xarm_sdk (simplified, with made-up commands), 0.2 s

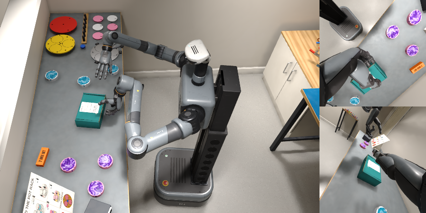R 585 -266 1022, 4 24 -97, 13 96 25, 27, tips 58 103 74, 33 140 100, 6 153 101, -22 144 97. L 542 72 1091, 87 2 -49, 49 -10 86, 55, tips 16 -11 124, 27 -82 124, 6 -82 125, -13 -40 67. Base. Camera 263 1069 2408, -2 -62 -79, -100 -4 5
right.set_servo_cartesian([585.3, -265.6, 1022.4, 165.7, 0.1, 172.1])
right.set_gripper_position(238)
right.move_thumb(57.8, 103.1, 74.2)
right.move_index(33.0, 140.1, 100.0)
right.move_middle(5.6, 152.9, 101.5)
right.move_ring(-21.8, 143.9, 97.0)
left.set_servo_cartesian([542.4, 72.3, 1091.4, 119.8, -5.4, 88.2])
left.set_gripper_position(486)
left.move_thumb(16.5, -11.0, 123.6)
left.move_index(26.8, -82.3, 124.4)
left.move_middle(5.6, -82.5, 124.6)
left.move_ring(-13.1, -40.4, 66.6)
base.move(0.0, 0.0, 0.0)

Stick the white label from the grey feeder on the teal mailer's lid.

finish()
